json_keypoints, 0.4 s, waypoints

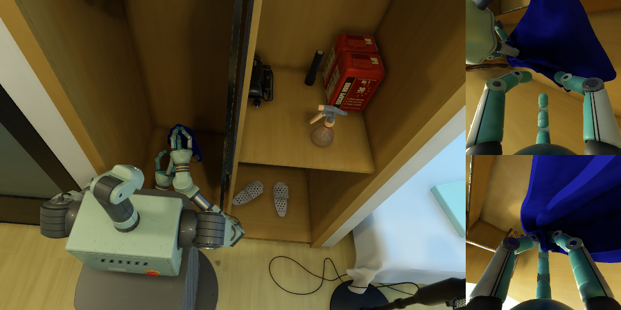R 536 -40 953, 90 18 41, -7 96 -28, 2, tips 0 -9 147, 9 5 148, -6 4 147. L 505 8 800, 77 -20 61, 40 -60 -69, 43, tips 0 30 147, 26 -15 147, -26 -15 147. Camera -264 -253 2003, 55 -2 -83, 6 -100 6
{"right": {"points": [428.8, -61.7, 904.4, 537.1, -50.8, 956.0, 535.7, -30.0, 950.0], "thumb": [0.0, -8.8, 146.5], "index": [8.9, 5.4, 147.7], "middle": [-6.1, 4.1, 146.9]}, "left": {"points": [412.5, 31.5, 727.1, 517.2, -11.0, 778.4, 491.9, 27.1, 822.4], "thumb": [0.0, 29.6, 146.6], "index": [26.0, -14.8, 146.8], "middle": [-25.8, -14.8, 146.7]}}

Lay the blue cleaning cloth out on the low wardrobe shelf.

{"right": {"points": [428.8, -61.7, 904.4, 538.3, -69.5, 961.5, 534.4, -11.4, 944.7], "thumb": [0.0, 20.9, 125.6], "index": [-28.5, -16.1, 113.0], "middle": [28.0, -16.2, 113.2]}, "left": {"points": [424.7, 40.7, 727.2, 520.8, -9.3, 787.6, 507.0, 42.5, 819.9], "thumb": [0.0, 29.4, 146.6], "index": [25.2, -14.1, 146.8], "middle": [-25.3, -13.9, 146.8]}}
